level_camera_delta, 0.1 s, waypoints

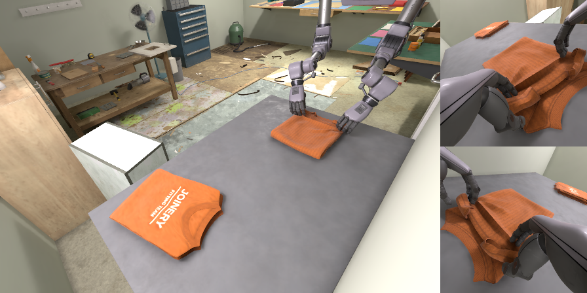R 396 652 1042, 32 95 -4, -41 10 -91, 45, tips 15 16 124, 23 77 125, 5 77 125, -13 76 122, -34 77 109. L 548 654 885, -5 96 28, 87 -9 48, 45, tips 15 -17 124, 23 -77 126, 5 -77 126, -13 -76 121, -34 -77 109. Base. Camera 696, -6 64 77, 100 10 0

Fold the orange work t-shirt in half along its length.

R501499507505496498498t500501500i500500500m500500499r500500500l500500500 L506500503502503494499t500499500i500499500m500499499r500500500l500500500 B500500500
